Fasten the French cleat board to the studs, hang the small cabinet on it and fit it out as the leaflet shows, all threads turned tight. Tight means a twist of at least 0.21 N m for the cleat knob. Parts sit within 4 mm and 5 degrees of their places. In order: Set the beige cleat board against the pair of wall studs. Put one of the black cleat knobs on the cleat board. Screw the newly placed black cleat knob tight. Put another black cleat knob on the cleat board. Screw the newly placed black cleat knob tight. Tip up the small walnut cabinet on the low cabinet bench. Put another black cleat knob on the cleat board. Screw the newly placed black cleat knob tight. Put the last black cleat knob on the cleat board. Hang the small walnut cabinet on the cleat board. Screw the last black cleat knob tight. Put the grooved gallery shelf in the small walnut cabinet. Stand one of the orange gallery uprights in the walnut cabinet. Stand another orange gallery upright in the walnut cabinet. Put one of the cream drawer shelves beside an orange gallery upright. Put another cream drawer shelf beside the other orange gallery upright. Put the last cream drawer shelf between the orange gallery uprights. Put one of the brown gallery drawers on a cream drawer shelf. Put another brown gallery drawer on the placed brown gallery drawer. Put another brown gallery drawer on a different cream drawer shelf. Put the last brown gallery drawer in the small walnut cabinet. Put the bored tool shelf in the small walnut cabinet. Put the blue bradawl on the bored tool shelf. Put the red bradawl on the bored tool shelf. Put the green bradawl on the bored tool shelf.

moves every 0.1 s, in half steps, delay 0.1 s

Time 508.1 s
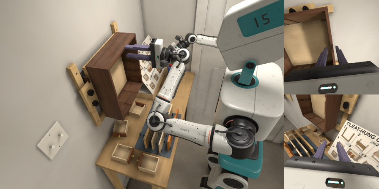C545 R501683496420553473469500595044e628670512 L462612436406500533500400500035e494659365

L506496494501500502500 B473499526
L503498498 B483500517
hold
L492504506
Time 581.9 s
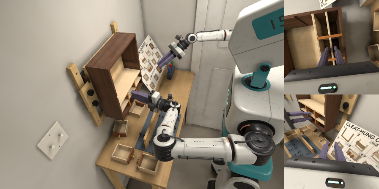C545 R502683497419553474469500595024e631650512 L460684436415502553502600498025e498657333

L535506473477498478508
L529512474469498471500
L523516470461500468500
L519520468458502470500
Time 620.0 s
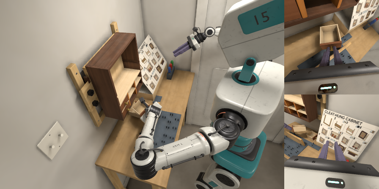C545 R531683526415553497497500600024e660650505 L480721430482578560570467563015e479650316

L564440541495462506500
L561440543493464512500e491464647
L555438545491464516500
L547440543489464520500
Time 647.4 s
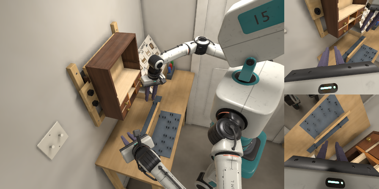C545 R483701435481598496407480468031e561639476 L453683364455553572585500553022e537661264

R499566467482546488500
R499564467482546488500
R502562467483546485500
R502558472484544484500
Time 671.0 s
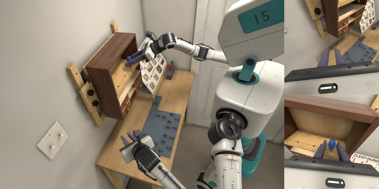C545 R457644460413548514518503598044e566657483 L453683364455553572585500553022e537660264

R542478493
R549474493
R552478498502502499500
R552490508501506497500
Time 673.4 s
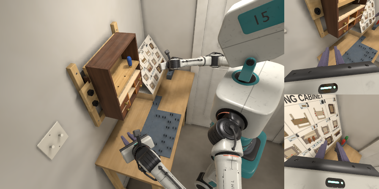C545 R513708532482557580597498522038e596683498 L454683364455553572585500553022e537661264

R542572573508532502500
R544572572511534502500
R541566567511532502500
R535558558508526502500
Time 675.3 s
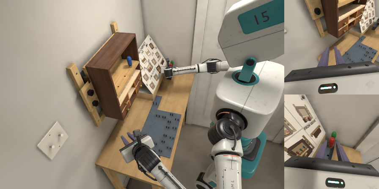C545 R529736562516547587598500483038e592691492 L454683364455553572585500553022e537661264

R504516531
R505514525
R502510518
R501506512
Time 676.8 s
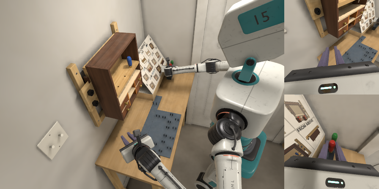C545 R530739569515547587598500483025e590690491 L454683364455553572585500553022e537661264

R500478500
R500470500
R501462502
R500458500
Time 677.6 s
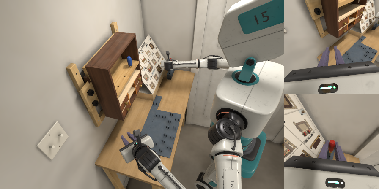C545 R530724568515547587599500483025e593686495 L454683364455553572585500553022e537661264

R478454457492484503500
R468452439489478502500
R462452424489472502500
R460452416488470503500
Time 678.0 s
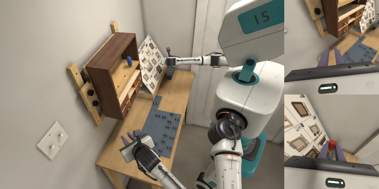C545 R525715560504552585600501495025e598684499 L454683364455553572585500553022e537661264

R456452411487468502500e507486510
R455450412488466501500e501482509
R456450411489466502500e496486505
R457450408491464501500e492488503
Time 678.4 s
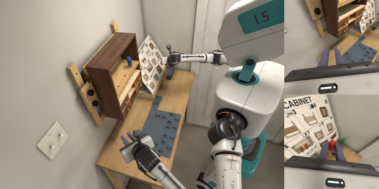C545 R515703538480560578597504522025e600682501 L453683364455553572585500553022e537661264

R457450408491464501500e488488501
R455450410494464502500e482486498
R455448410495464503500e479484497
R457448408497464502500
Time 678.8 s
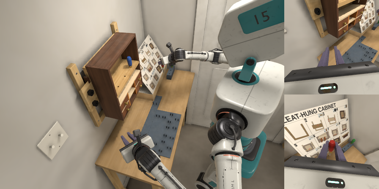C545 R506692518459563566588507547025e598679501 L454683364455553572585500553022e537661264

R458448407497464502500
R458448407497464502500
R460448409499466503500
R460448409502466503500e466476489
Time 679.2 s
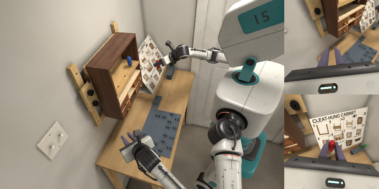C545 R498682501444563553574509567025e592676500 L454683364455553572585500553022e537661264

R461446408502466503500e466474489
R461446408502468503500e464476486
R460446409503468505500
R461446411503470505500
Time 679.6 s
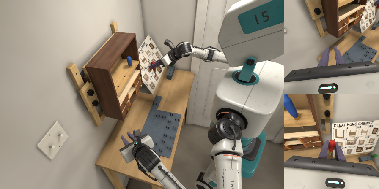C545 R489671481431561539555509583025e583670496 L454683364455553572585500553022e537661264

R461446411505472507500
R461446411505472507500
R460446409505472507500
R461444411505474507500
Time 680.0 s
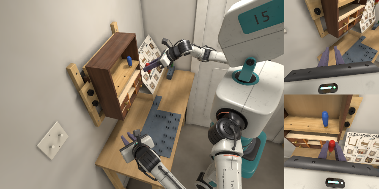C545 R480657459421557523533508594025e574664490 L454683364455553572585500553022e537661264

R461446411506476505500e461460464
R461446411507478507500e462460458
R461446411506480508500e462460456 Le500500500
R460446413505482507500
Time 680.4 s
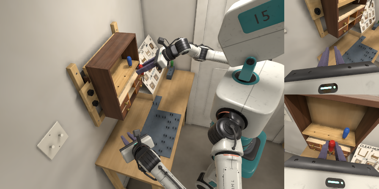C545 R472647441416553513518504598025e564656482 L453683364455553572585500553022e537660264

R458448415505484507500
R458446417505486507500
R460454431503488505500 L500500500
R461462447502490506500
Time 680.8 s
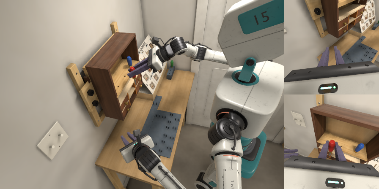C545 R462634421413549503504501600025e557647469 L453683364455553572585500553022e537661264

R464476469501494504500
R469486487
R477494499501498502500
R485498503
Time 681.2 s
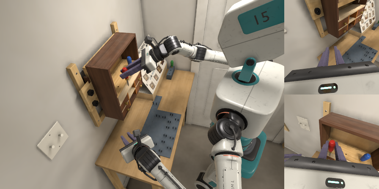C545 R455630415412548501501500600025e554641461 L453683364455553572585500553022e537661264

hold
R498500501
hold
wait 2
R489500502
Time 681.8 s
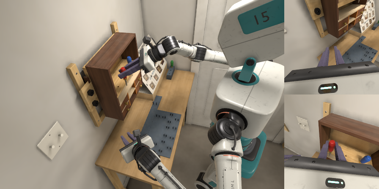C545 R453630415412547500500500600025e554641461 L453683364455553572585500553022e537661264

R476502504
R467502508
R462502512
R463502513
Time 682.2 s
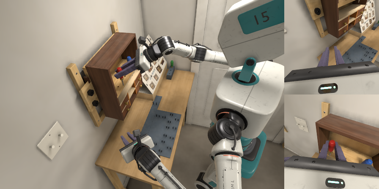C545 R447630416412547500500500600025e553641459 L453683364455553572585500553022e537661264

R467502513e501484494
R477504509e503482501
R486506507e502488503
R492512503e499498503
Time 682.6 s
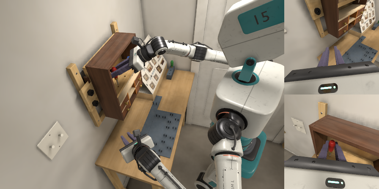C545 R441631419412547500500500600025e553638457 L453683364455553572585500553022e537661264

R497514502
R500518500
R501520502497500499500
R501520502
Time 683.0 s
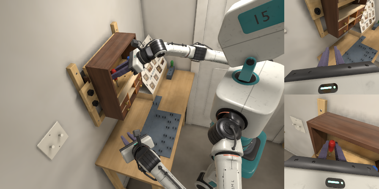C545 R440634419412547500500500600025e553639458 L453683364455553572585500553022e537660264

R499524503
R498528501499500498500
R498530501
R498528501
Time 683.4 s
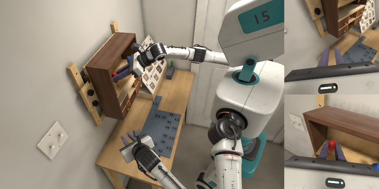C545 R441639419412547499500501600025e553642459 L453683364455553572585500553022e537660264

R500522500498500501500
R500518500
R498514501
hold
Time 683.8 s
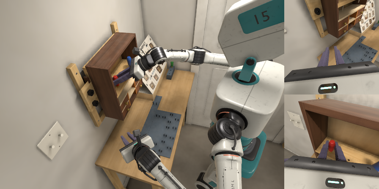C545 R440644419412547499500502600025e553646461 L453683364455553572585500553022e537660264

R498506501
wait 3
R498506501501500497519
hold
hold
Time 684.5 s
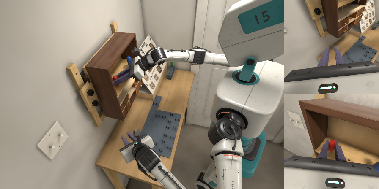C545 R440644419412547499500502600025e553646461 L454683364455553572585500553022e537660264

hold
hold
hold
R504496499
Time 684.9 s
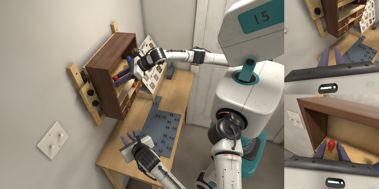C545 R440645420412548499500502600044e553646461 L453683364455553572585500553022e537660264

R509494499
R519490499
R532484500
R542478501
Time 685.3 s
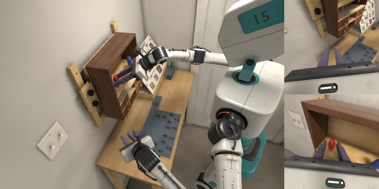C545 R443643419412548499500502600044e554646462 L453683364455553572585500553022e537660264

R549474501
R553472503500500500500
R553474507e515490529
R553484517e518494536
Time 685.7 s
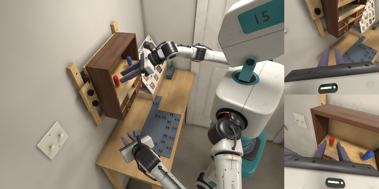C545 R454638420412547499500502600044e556646467 L453683364455553572585500553022e537660264

R552496530 Le500498500
R550512548500502500494
R548530567499502498500
R546536578e549538568
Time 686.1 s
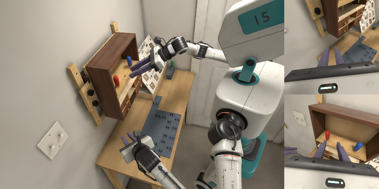C545 R464637426412547500500502600044e561648476 L454683364455553572585500553022e537661264

R548544584497502499500e560544570
R548548584497504499500
R546548582496504498500
R545552583496504498500
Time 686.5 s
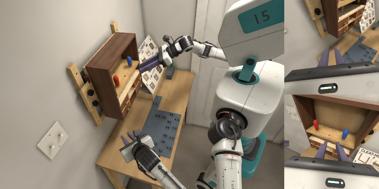C545 R476647446412547500502504600038e573657491 L454683364455553572585500553022e537660264

R545550583496506498500
R545552583496506498500
R544552582494508499500
R545554580494508499500
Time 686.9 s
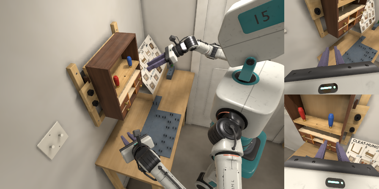C545 R486659464412548502507507600038e590668501 L453683364455553572585500553022e537660264

R545554580496508498500
R544554582496510498500e590520521
R542556583496512498500
R542556583494512499500
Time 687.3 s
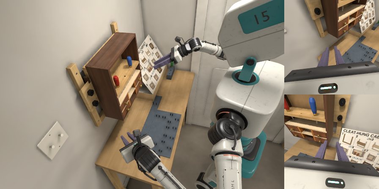C545 R496670481413549507514511599038e609675507 L453683364455553572585500553022e537661264

R543556580496512501500
R543558580497514499500
R541558581498514497500
R540558584496516498500
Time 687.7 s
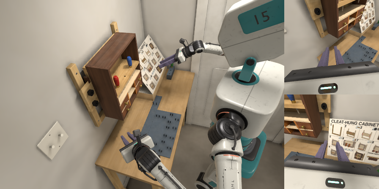C545 R505683499414549513523514596038e628678507 L453683364455553572585500553022e537661264

R540560584497516499500
R540562584500518500500
R541560581501518497500
R539560582501520497500
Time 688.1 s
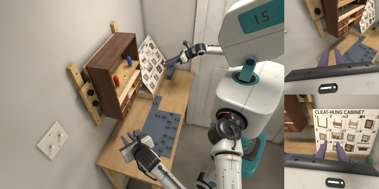C545 R513694515416550522533515593038e642678506 L453683364455553572585500553022e537661264

R538560583502520499500
R538562583502522499500
R540562584503522498500e520506491
R539562585506524498500e513510491
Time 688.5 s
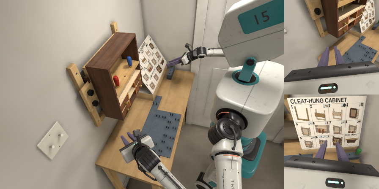C545 R521707533421551534547514587038e649679503 L453683364455553572585500553022e537661264

R539562585508524497500e504522488
R536562584508526497500e495534486
R537560586511528498500
R535556580512526497500
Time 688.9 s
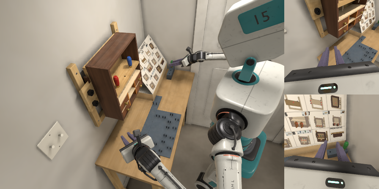C545 R530723554431550552563508577038e650683501 L453683364455553572585500553022e537661264

R531550571511524495500
R524538556508520497500
R517526539506514498500
R509514523504508499500
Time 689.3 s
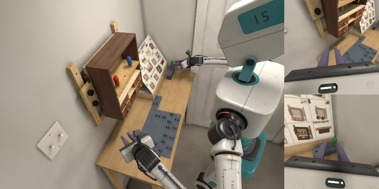C545 R537733568441547565575502566038e647691498 L453683364455553572585500553022e537661264

R503504508502504499500
R500500500
hold
hold
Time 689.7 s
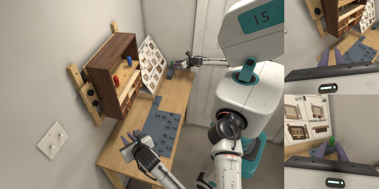C545 R537734570443547568577500564038e645693497 L453683364455553572585500553022e537661264

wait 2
R497502502
R493504507
R489508512
R485512517
R481516522
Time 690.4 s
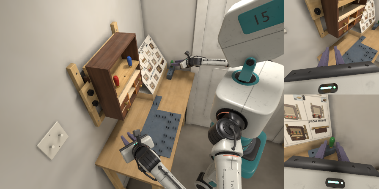C545 R536734571443547568576500564038e643694497 L453683364455553572585500553022e537661264

R479516526
R481516522
R484512519
R487508513
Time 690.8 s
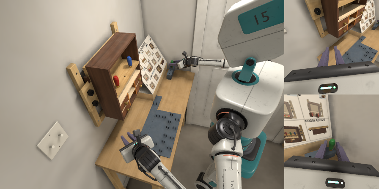C545 R532738577443547567576500564038e636696497 L453683364455553572585500553022e537661264

R492506510
hold
hold
hold
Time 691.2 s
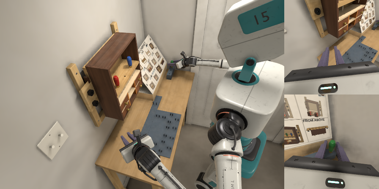C545 R530739579443547567576500564038e633696497 L453683364455553572585500553022e537661264

R500500500500500500462
R500500500
hold
hold
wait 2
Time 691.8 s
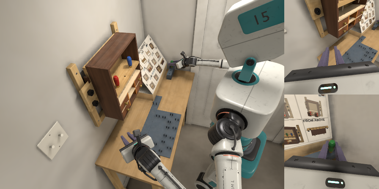C545 R530739579443547567576500564025e633696497 L453683364455553572585500553022e537661264

R500496500
R500492500
R500484500
R500474500
R500464500
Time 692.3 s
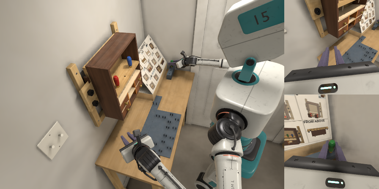C545 R530738579443547567576500564025e634695498 L453683364455553572585500553022e537661264

R500458500
R500456500e509476513
R500454500
R497454492
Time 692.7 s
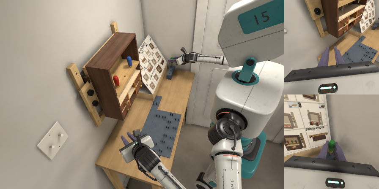C545 R530729579443547567576500564025e636691500 L453683364455553572585500553022e537661264

R490454478500496500500
R481450462500494500500
R473446443497490499500
R465446427497488499500
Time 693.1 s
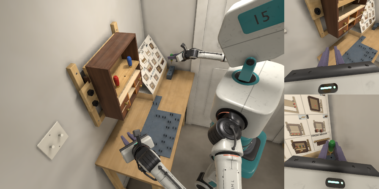C545 R528719574442547566575500566025e637688502 L453683364455553572585500553022e537661264

R461446418497486499500
R460446413498484501500
R461444411498484501500e490486510
R461446411499484498500
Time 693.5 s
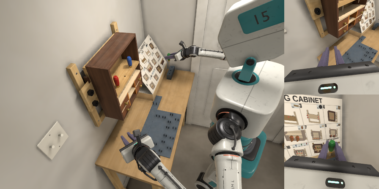C545 R520707557435548559568501573025e637686503 L453683364455553572585500553022e537661264

R462446412499484498500
R461446411497484499500
R461444411498484501500
R461444411500484500500
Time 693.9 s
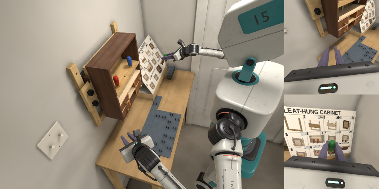C545 R512695537429549551559502581025e631684505 L453683364455553572585500553022e537661264

R461446411500484500500
R461446411500484500500
R462444412500486500500e440484500
R461444411500486500500e434480499
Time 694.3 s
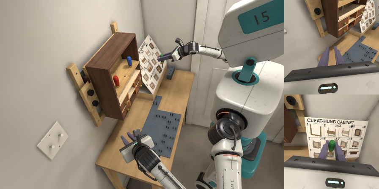C545 R503683518424549542549502587025e620683505 L453683364455553572585500553022e537661264

R461444411500484500500
R463446411500484500500
R463444411500486500500
R461444411501488502500
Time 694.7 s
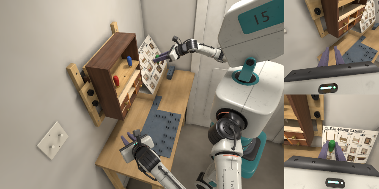C545 R496672501420549535541501591025e605679504 L453683364455553572585500553022e537661264

R461444411501488502500
R462444412501488502500
R462444412501488502500
R462446412501488502500e431454467
